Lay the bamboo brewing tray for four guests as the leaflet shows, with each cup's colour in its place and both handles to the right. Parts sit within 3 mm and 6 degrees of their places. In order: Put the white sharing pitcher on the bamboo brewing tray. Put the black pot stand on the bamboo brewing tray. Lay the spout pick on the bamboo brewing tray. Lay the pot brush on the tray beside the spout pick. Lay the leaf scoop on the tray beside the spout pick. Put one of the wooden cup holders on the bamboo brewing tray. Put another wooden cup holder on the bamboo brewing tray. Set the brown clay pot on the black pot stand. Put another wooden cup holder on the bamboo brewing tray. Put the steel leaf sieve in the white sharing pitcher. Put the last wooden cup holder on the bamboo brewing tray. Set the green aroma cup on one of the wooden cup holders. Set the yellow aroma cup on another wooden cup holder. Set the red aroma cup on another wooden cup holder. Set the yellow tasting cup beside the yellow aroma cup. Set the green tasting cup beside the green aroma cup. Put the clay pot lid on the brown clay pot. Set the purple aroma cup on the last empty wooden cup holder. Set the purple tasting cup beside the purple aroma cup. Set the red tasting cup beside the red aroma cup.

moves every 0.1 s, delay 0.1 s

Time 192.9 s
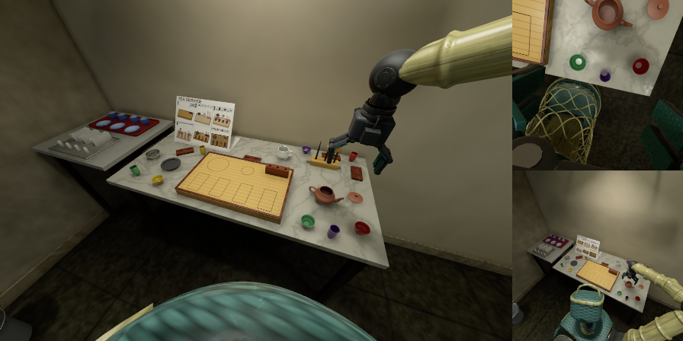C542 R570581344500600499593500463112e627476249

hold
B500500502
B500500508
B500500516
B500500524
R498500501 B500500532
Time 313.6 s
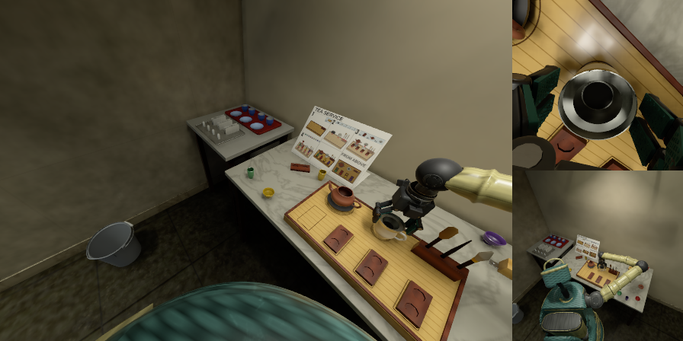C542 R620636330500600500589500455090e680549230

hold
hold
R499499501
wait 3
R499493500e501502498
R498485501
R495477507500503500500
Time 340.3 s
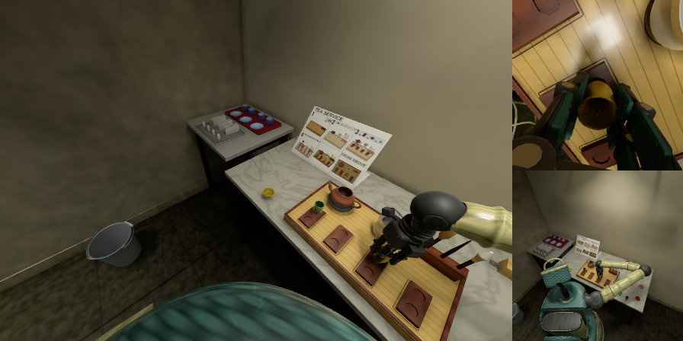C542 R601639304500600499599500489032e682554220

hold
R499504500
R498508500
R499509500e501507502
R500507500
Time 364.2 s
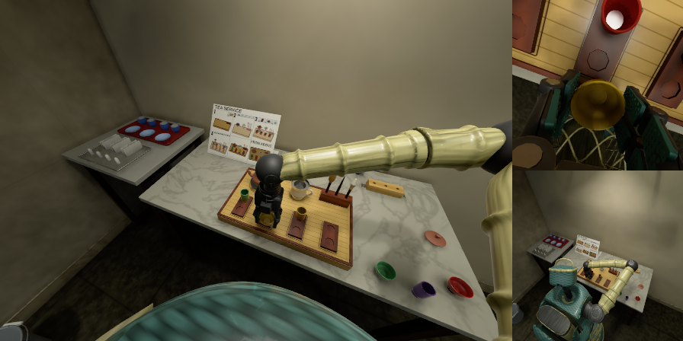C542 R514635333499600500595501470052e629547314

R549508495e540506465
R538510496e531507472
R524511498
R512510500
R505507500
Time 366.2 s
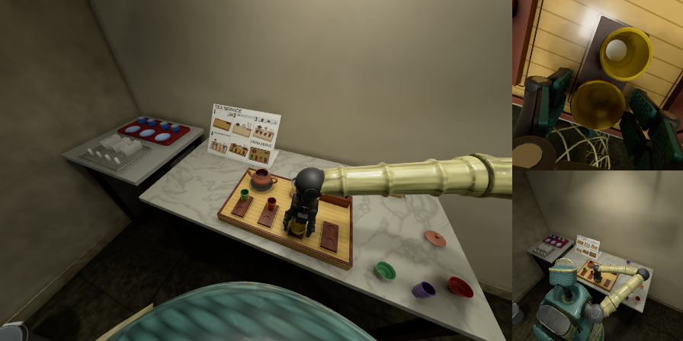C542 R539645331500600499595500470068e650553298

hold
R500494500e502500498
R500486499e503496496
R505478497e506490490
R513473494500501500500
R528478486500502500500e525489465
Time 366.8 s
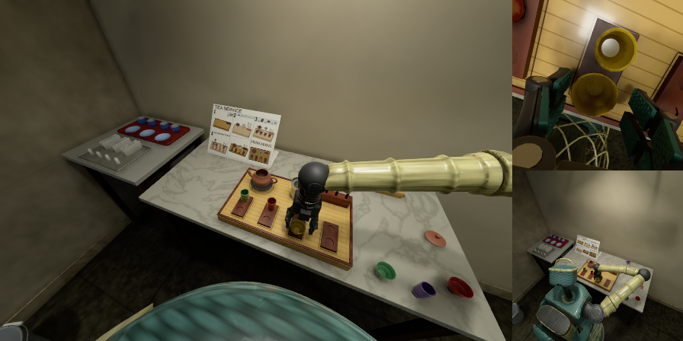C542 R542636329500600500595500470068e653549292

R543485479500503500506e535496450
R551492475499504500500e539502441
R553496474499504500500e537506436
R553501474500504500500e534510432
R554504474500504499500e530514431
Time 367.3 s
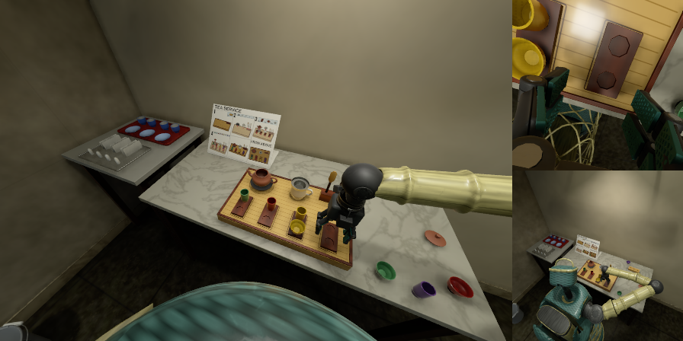C542 R566632318499600500593501464074e669549267

R554507474499504499500e526517430
R553511474499504499500e521521430
R551514475500504499500
R549516476499504499500
R541516480499503499500
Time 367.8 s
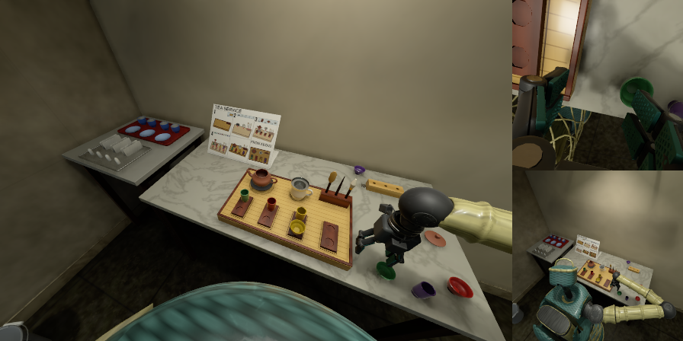C542 R595637304499600500590501457074e682560227

R531517485500502499500
R519516491500502499500
R510512496
R504507498
hold
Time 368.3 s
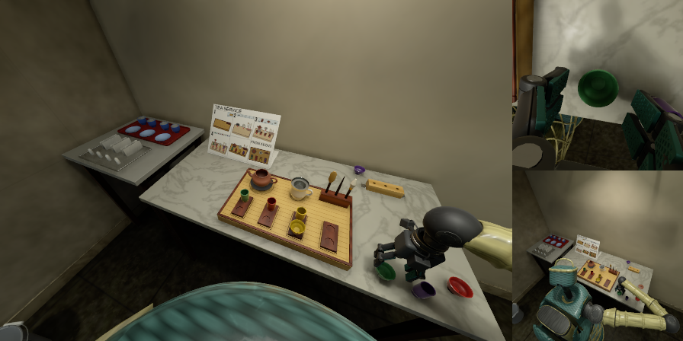C542 R607645298499600500589500454074e684567207

hold
hold
hold
hold
R499506501e500505503
R498514501
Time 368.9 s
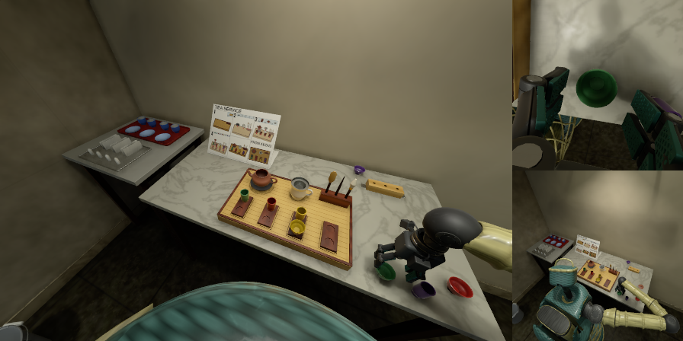C542 R608646298500600500589500454074e684567207

R499520500
R500522500
R500519500
R500513500
R499506500
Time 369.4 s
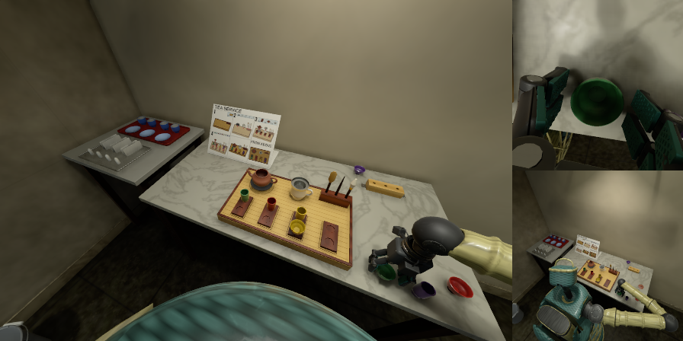C542 R607656298500600499589500454074e684570210

hold
hold
hold
R500500500500500500471
hold
hold
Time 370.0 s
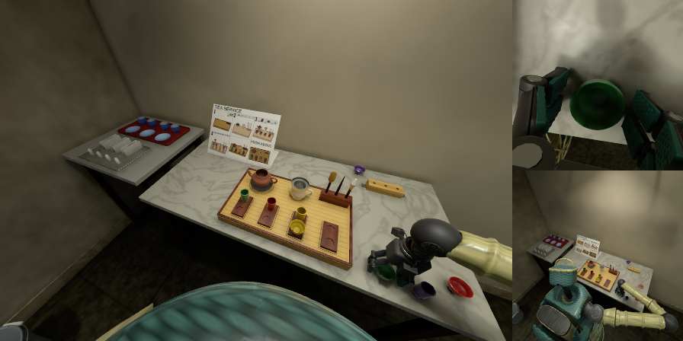C542 R607657298500600500589500454069e684570210

hold
hold
R499500500500500500491
hold
hold
R500493500
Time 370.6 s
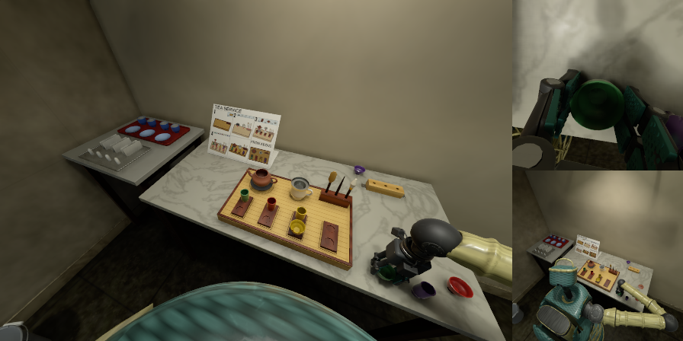C542 R607657298500600500589500454051e684570210

R499485501
R494476503
R487469506e500490510
R476465511e498484527
R464464516e496477544
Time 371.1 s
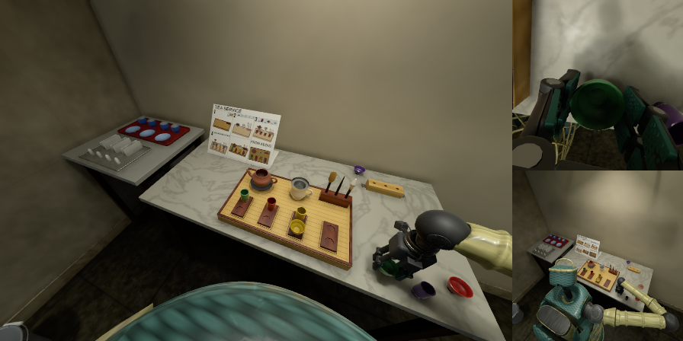C542 R605647299500600500589500454051e684567211

R455467521e492473558
R450472523e487471565
R448476524e483473567
R447479524e477475568
R446482524e472476567
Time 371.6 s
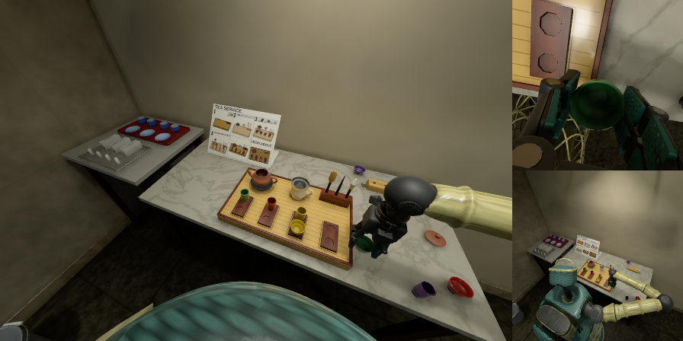C542 R581630310500600500589499454051e678552243

R445483525e468478565
R444486526e465481563
R444489526e461484561
R444493526e458488558
R444496526e456491555
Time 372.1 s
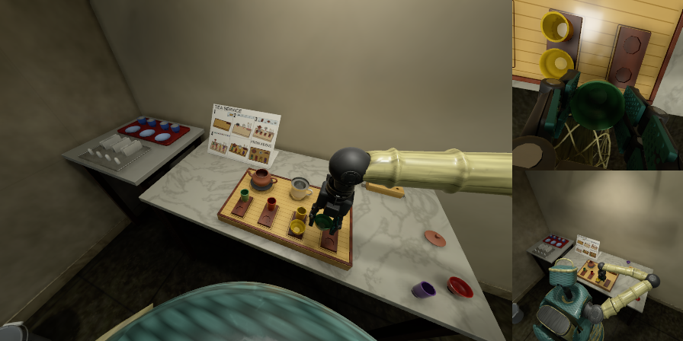C542 R551622323501600499589499454051e660540279

R443500526e453494553
R443502526e452496549
R443506526e450501546
R444509526e450504543
R445512525e448507540
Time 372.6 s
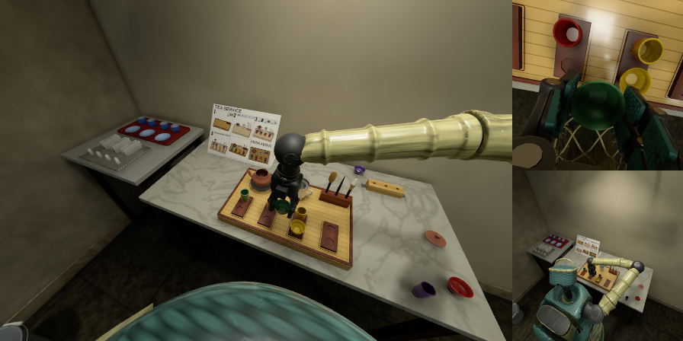C542 R520622337500600499589499454051e633537307

R446514525e449509536
R448519525e450512532
R451523523e452517529
R462526518e462517522
R474527512e473518516
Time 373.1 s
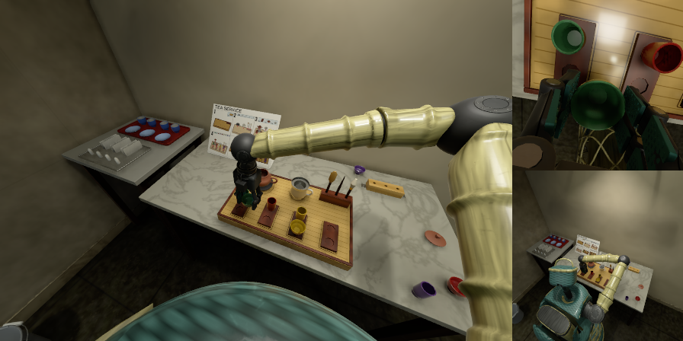C542 R491631350500600499589499454051e605542327

R486523507
R495517504
R499510501
R500503500500500500500
hold
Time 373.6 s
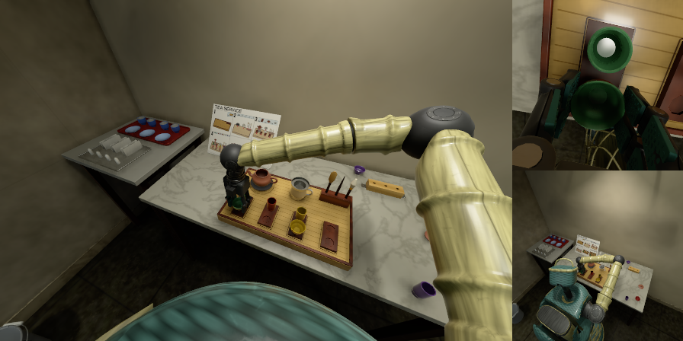C542 R483641354500600499589500454051e597548332

hold
R500503500
R500506500
R500507500
R500506500
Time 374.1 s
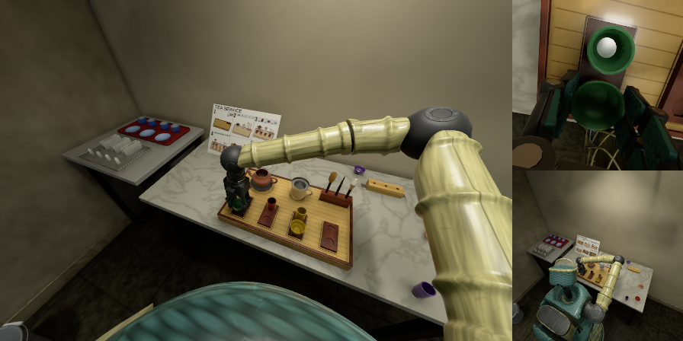C542 R483643354500600499589500454051e596549332

R500505500e501506501
R500505500
hold
hold
hold
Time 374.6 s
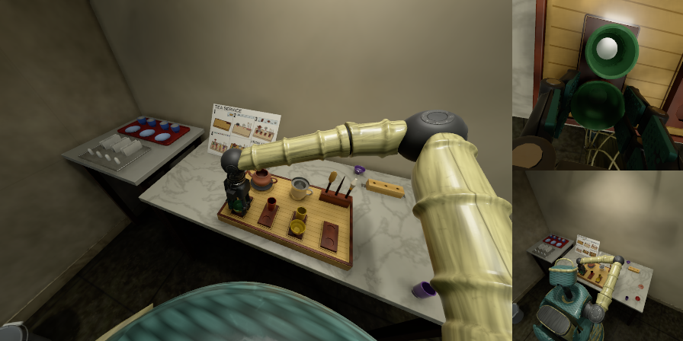C542 R483645354500600499589500454051e596551332

R500500500500500500516
hold
hold
hold
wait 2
R500494500
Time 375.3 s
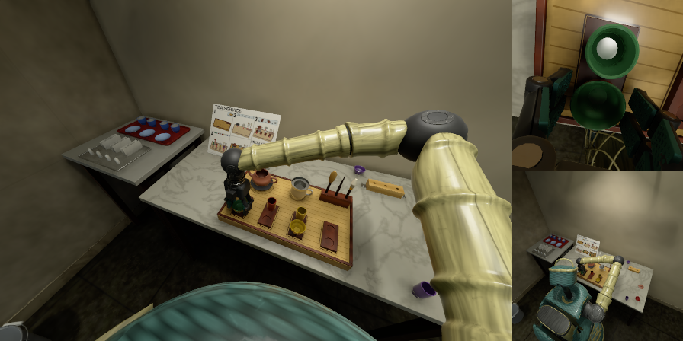C542 R483645354500600499589500454067e596551332

R500486500
R502475499e506487495
R508467498500499500500e511485492
R523465497500497500500e524481485
R538468495500496500500e537484479
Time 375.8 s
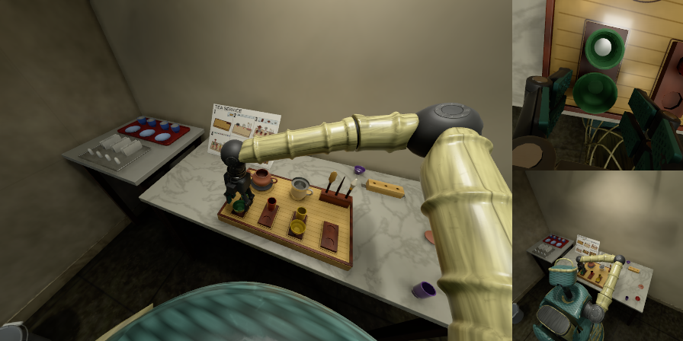C542 R485635354500600500589500454067e599545330

R550474494500495500500e547489474
R556482493499494500469e551494470
R558488493499494500500e551497467
R560492493499494499500e551500465
R561493493500494499500e550502462
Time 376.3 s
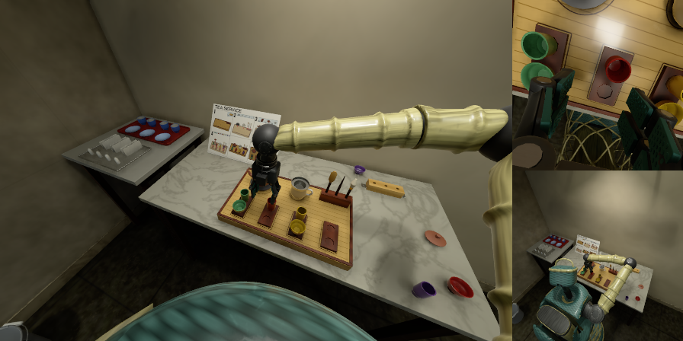C542 R512622351499600500593501463054e625539315

R561494493500494499500e548505460
R560495492499493499500e545505458
R560495492499493499500e542505456
R560496493499494499500e540506454
R560497492499494499500e538509453
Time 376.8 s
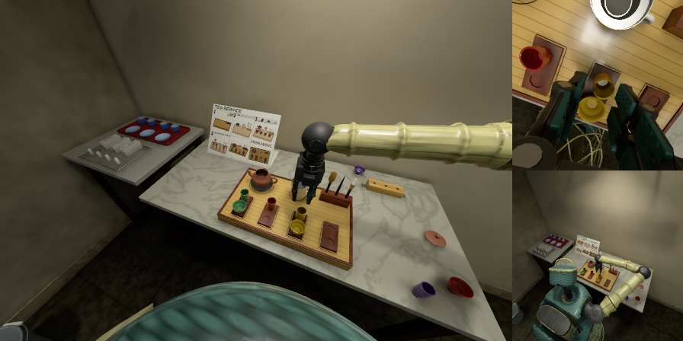C542 R545619347499600500597500475036e651542292

R560499492500494499500e535510452
R561501493500494500500e531510451
R561504493499494499500e528512452
R560506493500494499500e524515454
R559508494500493499500e522514454
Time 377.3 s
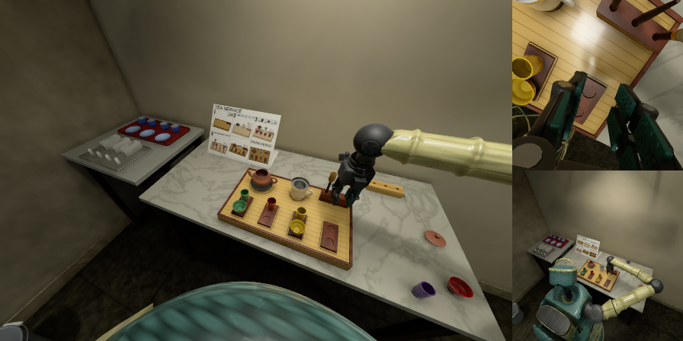C542 R578619343499600499599501487036e670548265

R559510493500493499500e519514455
R558512493500494499500e516516458
R558514493499494499500e514516460
R558516493499494499500e511513462
R558516493500494499500e509515464
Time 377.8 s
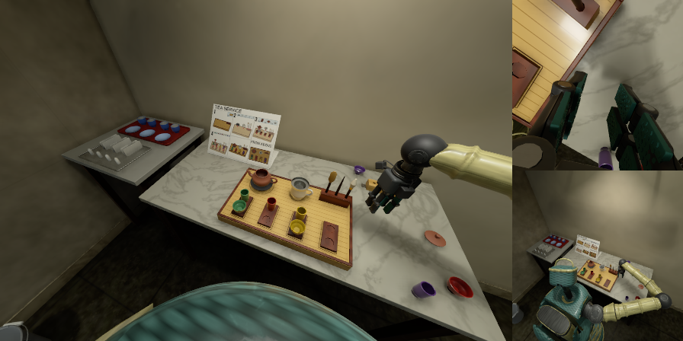C542 R611625339499600499600501499036e680557241

R557515493500494499500
R557515493500494499500
R557515493500494499500
R557515493500494499500e503511476
R556516494500494499500e503513477
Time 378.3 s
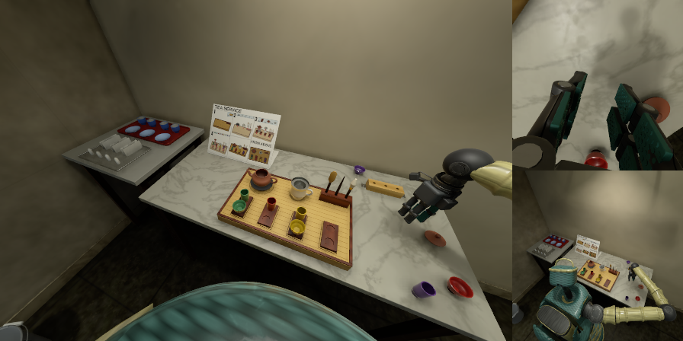C542 R643633335499600499599501511036e683563223

R554516494500494499500e502512481
R545516495500495499500e501508487
R534517496500496499500
R520515498
R509511499
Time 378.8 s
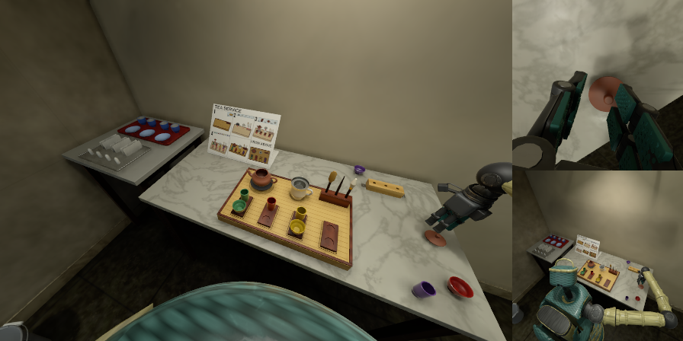C542 R670642332499600499598501521036e684568214

R503506500
hold
hold
hold
hold
R502505501500499500500
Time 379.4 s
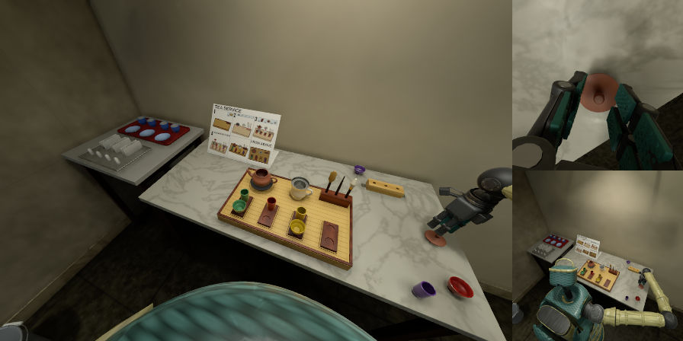C542 R673646332500600499598500521036e684569214

R504511501
R503516501
R501518501
R500515500
R500511500
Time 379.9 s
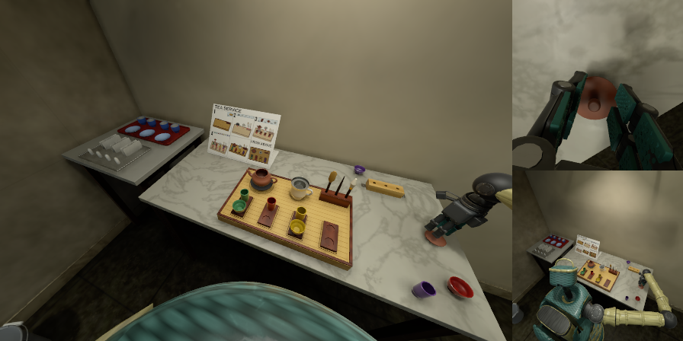C542 R674652332500600499598500522036e684570215

hold
R499501500
hold
hold
R500499500501500500472
hold
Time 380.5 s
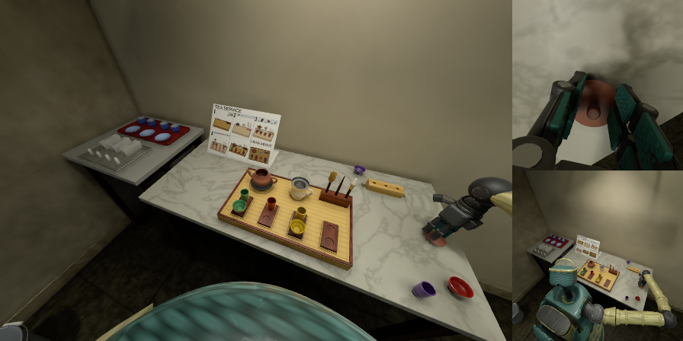C542 R674656332500600499597500522036e684571216

R499500500
hold
hold
hold
R499493500
